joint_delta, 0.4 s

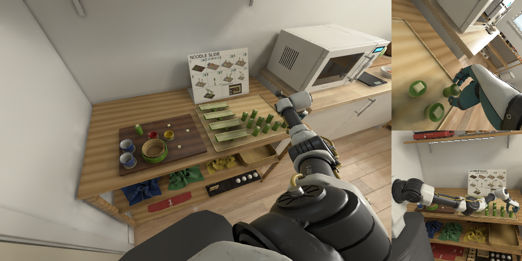R joints 24 55 45 21 -59 54, 352 -796 857, 0 0 -100, 18 -98 0, 36, tips 15 21 125, 24 73 125, 6 72 125, -10 40 66, -21 39 60. Torso joints 352. Base. Head -29 47. Camera 77 -45 1450, 57 -32 -75, -48 -88 1

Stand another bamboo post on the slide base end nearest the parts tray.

R512490478487515495486t500507500i500493500m500492500r500500500l500500500 B500500500
